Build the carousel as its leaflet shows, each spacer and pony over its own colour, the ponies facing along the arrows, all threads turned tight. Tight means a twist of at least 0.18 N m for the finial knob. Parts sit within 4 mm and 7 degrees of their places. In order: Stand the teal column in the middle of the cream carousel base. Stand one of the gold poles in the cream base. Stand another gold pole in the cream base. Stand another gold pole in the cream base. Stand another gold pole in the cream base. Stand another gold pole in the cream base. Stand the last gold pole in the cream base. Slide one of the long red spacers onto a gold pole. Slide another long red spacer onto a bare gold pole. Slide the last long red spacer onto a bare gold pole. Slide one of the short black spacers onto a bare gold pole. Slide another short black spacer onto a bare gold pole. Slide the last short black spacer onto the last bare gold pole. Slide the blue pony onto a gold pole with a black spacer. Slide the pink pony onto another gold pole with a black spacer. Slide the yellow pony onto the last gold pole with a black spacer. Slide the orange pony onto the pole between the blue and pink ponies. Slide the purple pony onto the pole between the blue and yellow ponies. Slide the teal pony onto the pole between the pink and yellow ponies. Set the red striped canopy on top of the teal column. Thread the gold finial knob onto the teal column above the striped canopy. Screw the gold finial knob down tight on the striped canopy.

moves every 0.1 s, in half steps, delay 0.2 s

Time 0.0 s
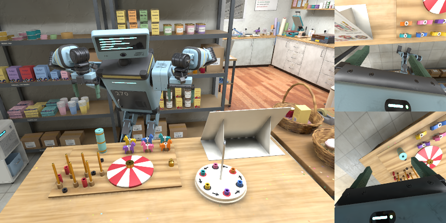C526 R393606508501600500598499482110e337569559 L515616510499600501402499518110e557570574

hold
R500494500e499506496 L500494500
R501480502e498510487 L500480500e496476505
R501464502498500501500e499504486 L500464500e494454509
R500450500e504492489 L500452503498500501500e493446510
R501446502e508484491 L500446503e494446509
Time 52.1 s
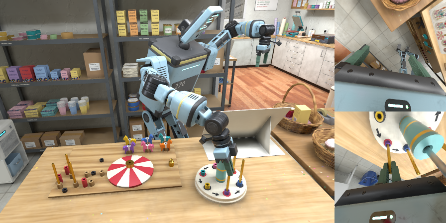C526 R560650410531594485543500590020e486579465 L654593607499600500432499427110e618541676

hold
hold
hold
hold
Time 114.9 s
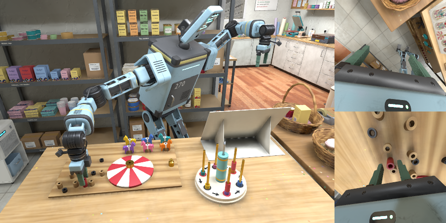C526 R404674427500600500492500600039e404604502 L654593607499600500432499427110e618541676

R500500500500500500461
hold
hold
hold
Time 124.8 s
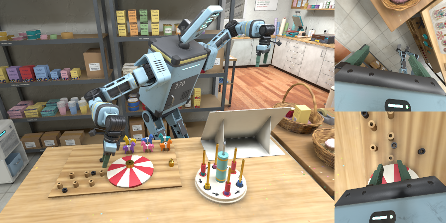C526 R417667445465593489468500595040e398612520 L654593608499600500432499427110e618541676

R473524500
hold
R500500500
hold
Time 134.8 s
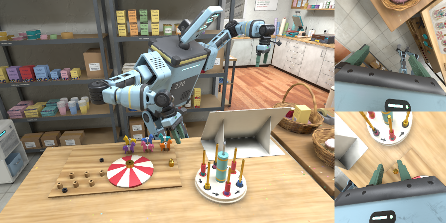C526 R508643458537591482457500410039e413597489 L654593607499600499432499427110e618541676

R397526512
R395526513
R395528513
R397530512
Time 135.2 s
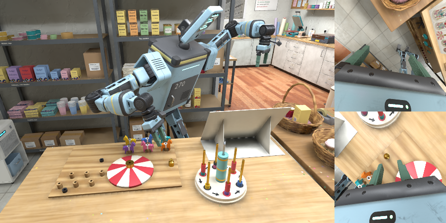C526 R485649461537591482457500410039e402615512 L654593608499600500432499427110e618541676

R396530510
R397530512
R398532514
R400532512
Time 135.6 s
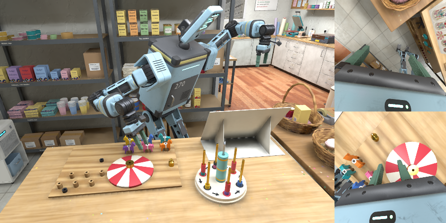C526 R463655463537591482457500410039e397621534 L654593608499600500432499427110e618541676

R400532512
R400532512
R400532512
R401534511500500500500
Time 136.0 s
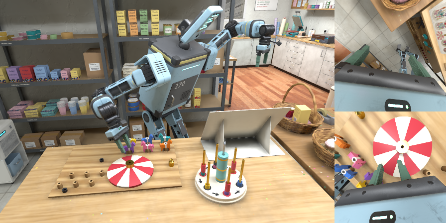C526 R440662466537591482457500410039e396622549 L654593608499600500432499427110e618541676

R402536513
R405536513
R418534511
R439530508
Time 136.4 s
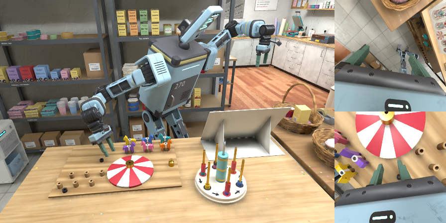C526 R419670469537591482457500410039e397622556 L654593608499600500432499427110e618541676

R468518504
R491506502
hold
hold
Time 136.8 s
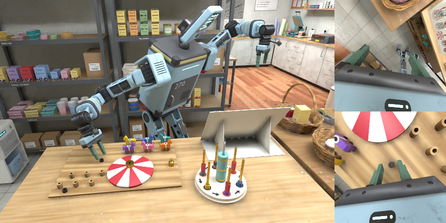C526 R410674470537591482457499410039e397622557 L654593607499600500432499427110e618541676

R499514498
R496526498502498499500
R496526498
R500522500
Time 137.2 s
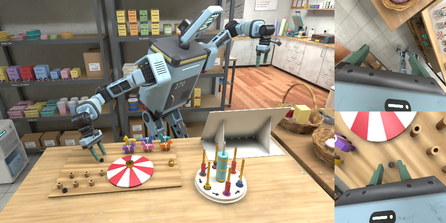C526 R410677470537591482457500410039e397623557 L654593608499600500432499427110e618541676

hold
R500504500
hold
hold
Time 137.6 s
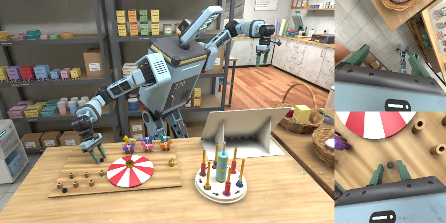C526 R410680470537591483457500410039e398624556 L654593608499600500432499427110e618541676

R500500500501500502461
hold
hold
hold
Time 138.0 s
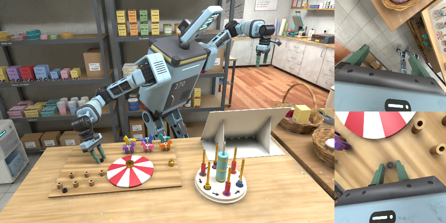C526 R410680470537591483457500410019e397623556 L654593608499600500432499427110e618541676

R500496500
R503478498
R509460496
R530450487
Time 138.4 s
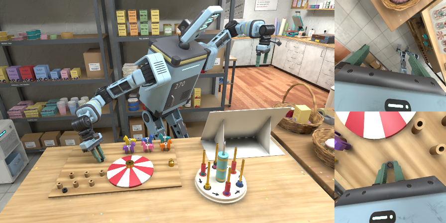C526 R410678470537592483457500410020e397623556 L654593607499600500432499427110e618541676

R556446478
R574448472
R583454468
R587458466
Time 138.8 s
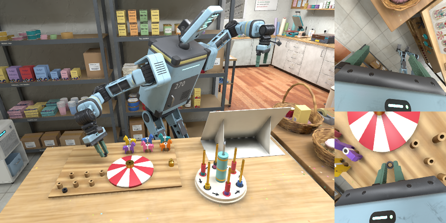C526 R421667466536592483457500410020e395619552 L654593608499600500432499427110e618541676

R588460464
R588462464
R590464463497500500500
R591468465
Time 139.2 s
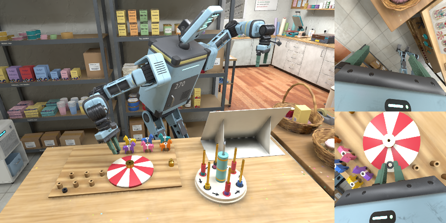C526 R440658458537592483457501410020e395617539 L654593608499600500432499427110e618541676

R591468465
R590468463
R591470465
R591472465
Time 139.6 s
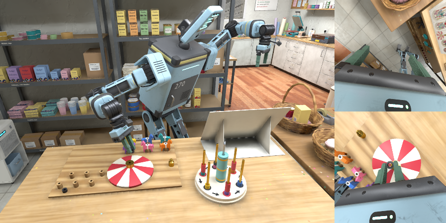C526 R460650450537591483457500410020e397614522 L654593608499600500432499427110e618541676

R591472465
R593474464
R591474462
R591476462
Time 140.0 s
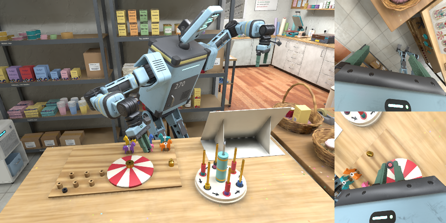C526 R481644442537591483457500410020e404606503 L654593608499600500432499427110e618541676

R593476464
R593478464
R593480464500502500500
R593482464
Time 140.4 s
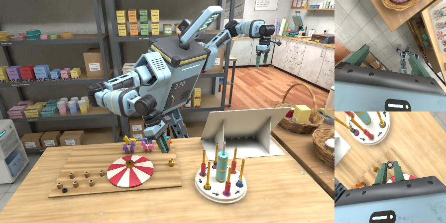C526 R501639434537591483457500410020e417591485 L654593607499600500432499427110e618541676

R593484464
R594486462e593442454
R594490462e596456461
R591500465e598468467
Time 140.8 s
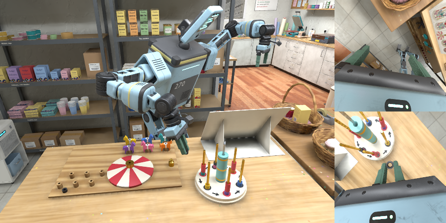C526 R522635426536592483457500410020e436575473 L654593608499600500432499427110e618541676

R583508468e591480475
R556518478
R528524487
R506520495
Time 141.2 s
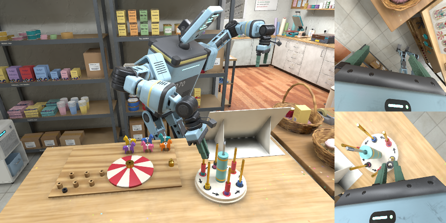C526 R540637419536592483457500410020e455570468 L654593607499600500432499427110e618541676

hold
hold
hold
hold
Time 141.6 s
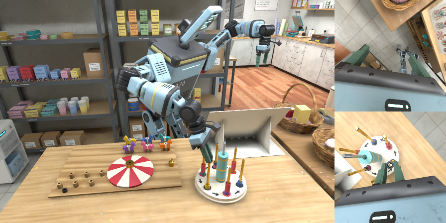C526 R541639419537591483457500410020e456571467 L654593608499600500432499427110e618541676

R500504500
R497506500499498498500
R497510500
R498512501500500500500
R500512500
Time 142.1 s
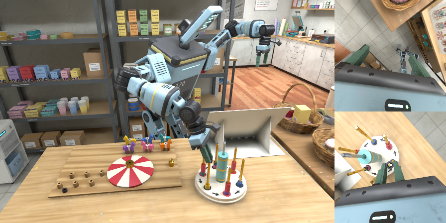C526 R540641419537591482458500409020e456571467 L654593608499600500432499427110e618541676

R500510500
R500508500
hold
hold
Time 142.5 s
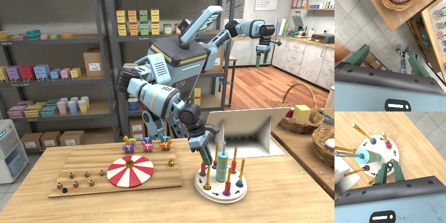C526 R540643419537591482457500410020e456572467 L654593608499600500432499427110e618541676

hold
R502516499
R503534500
R501550502
R500556500
